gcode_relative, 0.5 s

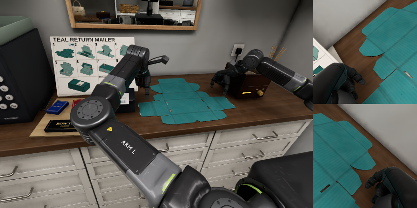R 648 -161 67, -6 10 -99, 97 25 -3, 51, tips 16 1 125, 15 91 126, 7 43 74, -10 40 66, -21 39 60. L 637 229 80, -16 -10 -98, -97 19 14, 48, tips 15 -4 125, 15 -90 126, 6 -44 74, -10 -40 66, -21 -39 59. Base. Camera -15 356 485, 79 -21 -58, -22 -97 6

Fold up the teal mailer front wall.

T1 G91 G1 X0.4 Y-2.1 Z-19.0 A0.3 B4.2 C-2.4 S49.1
T1 M100 (thumb) 0.1 0.8 0.2
T1 M100 (index) 0.0 -0.3 -0.4
T1 M100 (little) 0.9 0.0 -0.2
T2 G91 G1 X6.7 Y-6.3 Z-26.8 A-0.3 B0.3 C-0.4 S49.5
T2 M100 (thumb) -0.9 -1.4 0.4
T2 M100 (index) -1.0 1.1 0.4
T2 M100 (middle) -0.5 0.0 0.5
T2 M100 (ring) 1.3 0.1 -0.2
T2 M100 (little) -0.5 -1.0 -0.2
